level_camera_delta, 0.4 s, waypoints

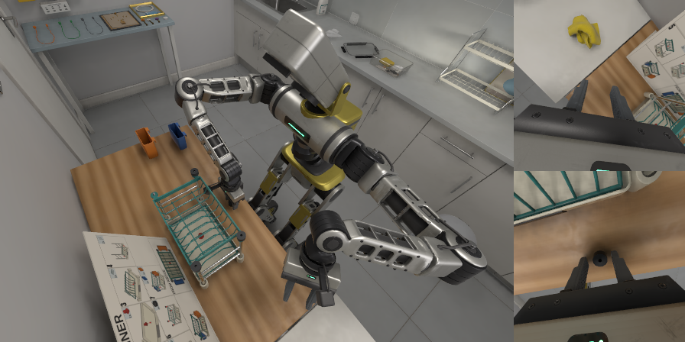R -44 833 473, 0 100 0, -59 0 80, 42. L 135 599 94, -13 91 -40, -95 0 31, 42. Base. Camera 852, 5 79 60, 100 -7 0

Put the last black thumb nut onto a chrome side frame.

R500504500500500500500 L500500501500500500500 B500500500
